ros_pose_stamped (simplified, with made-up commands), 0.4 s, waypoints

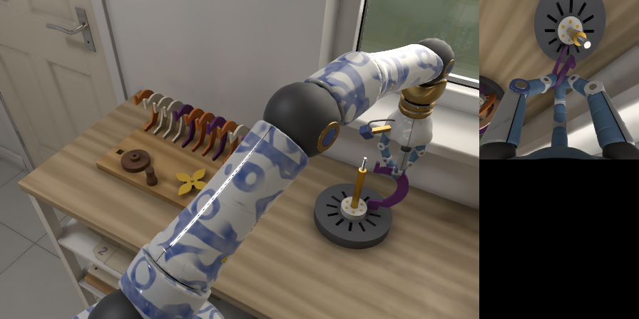R 642 -178 177, 0 0 -100, 97 25 0, 1, tips 0 -11 146, 5 5 144, -6 5 144. Base. Camera -81 -254 816, 62 39 -68, 52 -85 -2
pose: {position: {x: 0.6423, y: -0.1782, z: 0.1765}, orientation: {x: -0.610, y: -0.792, z: 0.000, w: 0.002}}
gripper: {position: 0.0013}
thumb: {thumb_x: 0.0000, thumb_y: -0.0114, thumb_z: 0.1458}
index: {index_x: 0.0051, index_y: 0.0049, index_z: 0.1444}
middle: {middle_x: -0.0056, middle_y: 0.0050, middle_z: 0.1441}
base: {forward: 0.0000, left: 0.0000, turn_left: 0.000}

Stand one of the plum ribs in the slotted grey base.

pose: {position: {x: 0.6389, y: -0.1803, z: 0.1765}, orientation: {x: -0.615, y: -0.788, z: 0.026, w: -0.003}}
gripper: {position: 0.0125}
thumb: {thumb_x: 0.0000, thumb_y: 0.0089, thumb_z: 0.1335}
index: {index_x: -0.0156, index_y: -0.0090, index_z: 0.1274}
middle: {middle_x: 0.0143, middle_y: -0.0089, middle_z: 0.1281}
base: {forward: -0.0001, left: -0.0007, turn_left: 0.000}
